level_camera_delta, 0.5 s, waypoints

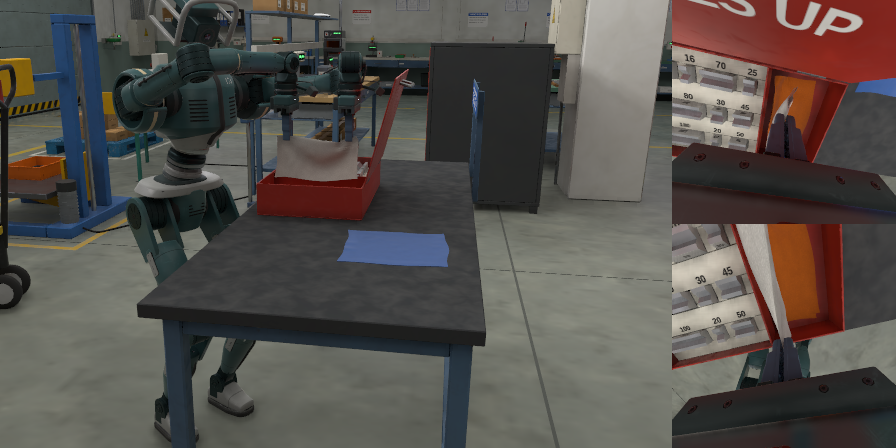R -142 291 1907, 0 100 0, -19 0 -98, 3. L 40 287 1875, 0 100 0, -19 0 -98, 3. Base. Camera 503, 0 28 96, 100 -1 0

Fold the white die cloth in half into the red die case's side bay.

R504540507500500500503 L505540508500500500503 B500500500
